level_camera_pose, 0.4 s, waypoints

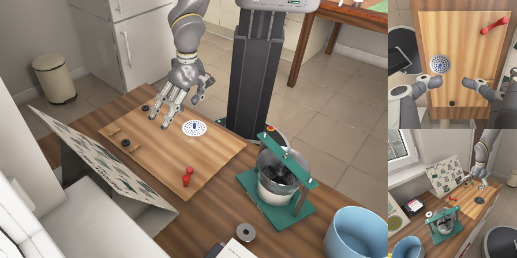R -24 565 727, -1 100 1, -71 0 -70, 40, tips 0 -33 158, 30 125 157, 0 31 160, -30 125 157. Base. Camera 1461, 0 68 74, 100 1 0
R494641432499600501429500430040t500500500i500500500m500500500r500500500 B500500500

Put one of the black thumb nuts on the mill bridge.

R466654458500600500439500421040
